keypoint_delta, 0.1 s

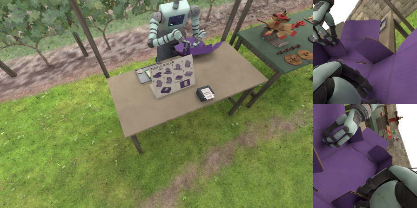R 293 1048 1313, 19 86 -48, 97 -8 24, 0, tips 12 31 104, 21 40 105, 4 44 105. L 381 1165 1441, -21 94 -28, 56 35 76, 14, tips 15 -26 104, 18 -53 105, 3 -53 105. Base. Camera 1964, -3 85 53, 100 3 0

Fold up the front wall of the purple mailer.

R501503498500501501500501501t504516494i495490495m500498499 L501510499514509518487492481t494524501i500500500m500500500 B500500500
